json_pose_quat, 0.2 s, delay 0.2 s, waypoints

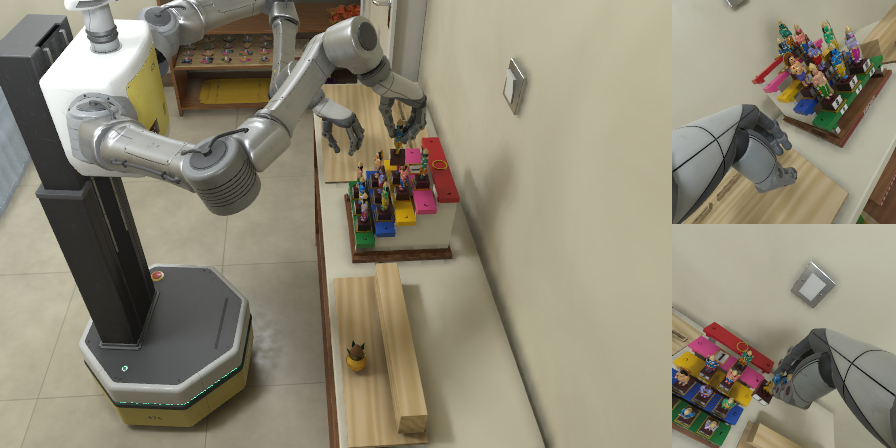R 707 -179 367, -1 -1 -100, 99 10 -1, 8, tips 17 39 134, 25 64 135, 6 61 136, -11 57 131. L 590 123 101, 20 -6 -98, -93 31 -21, 27, tips 15 -29 134, 25 -72 135, 6 -73 135, -11 -73 131. Base. Camera 605 -1189 1045, -2 73 -68, 100 4 1
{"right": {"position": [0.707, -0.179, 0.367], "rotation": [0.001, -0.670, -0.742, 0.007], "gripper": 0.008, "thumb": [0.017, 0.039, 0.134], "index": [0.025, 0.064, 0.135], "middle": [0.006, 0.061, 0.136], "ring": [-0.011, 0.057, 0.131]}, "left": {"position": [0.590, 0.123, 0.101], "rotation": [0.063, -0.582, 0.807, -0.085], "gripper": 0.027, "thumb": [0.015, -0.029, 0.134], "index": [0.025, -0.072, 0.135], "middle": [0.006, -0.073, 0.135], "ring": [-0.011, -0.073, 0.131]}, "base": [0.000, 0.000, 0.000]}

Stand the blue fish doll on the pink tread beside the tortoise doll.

{"right": {"position": [0.736, -0.135, 0.386], "rotation": [0.000, -0.668, -0.744, 0.002], "gripper": 0.000, "thumb": [0.018, 0.051, 0.131], "index": [0.024, 0.058, 0.133], "middle": [0.006, 0.056, 0.134]}, "left": {"position": [0.589, 0.123, 0.102], "thumb": [0.015, -0.028, 0.134], "index": [0.025, -0.072, 0.136], "middle": [0.006, -0.073, 0.136]}}
